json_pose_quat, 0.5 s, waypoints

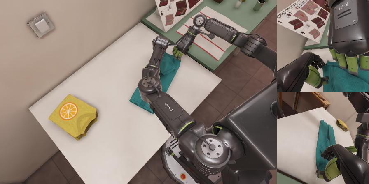R 525 -154 51, 0 0 -100, -17 99 0, 45, tips 15 17 124, 21 77 125, 4 77 125, -12 78 122, -28 80 109. L 618 -66 52, -2 2 -100, -78 62 3, 36, tips 15 -22 125, 21 -73 125, 4 -73 125, -12 -73 121, -28 -75 109. Base. Camera 109 400 942, 37 -20 -91, -55 -84 -4
{"right": {"position": [0.525, -0.154, 0.051], "rotation": [0.001, 0.083, -0.997, -0.001], "gripper": 0.045, "thumb": [0.015, 0.017, 0.124], "index": [0.021, 0.077, 0.125], "middle": [0.004, 0.077, 0.125], "ring": [-0.012, 0.078, 0.122], "little": [-0.028, 0.080, 0.109]}, "left": {"position": [0.618, -0.066, 0.052], "rotation": [0.006, 0.434, -0.901, -0.013], "gripper": 0.036, "thumb": [0.015, -0.022, 0.125], "index": [0.021, -0.073, 0.125], "middle": [0.004, -0.073, 0.125], "ring": [-0.012, -0.073, 0.121], "little": [-0.028, -0.075, 0.109]}, "base": [0.000, 0.000, 0.000]}

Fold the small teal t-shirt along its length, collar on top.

{"right": {"middle": [0.004, 0.078, 0.125], "little": [-0.027, 0.079, 0.109]}, "left": {"position": [0.623, -0.081, 0.033], "rotation": [0.005, 0.423, -0.906, -0.006], "thumb": [0.015, -0.021, 0.125]}, "base": [0.000, 0.000, -0.001]}
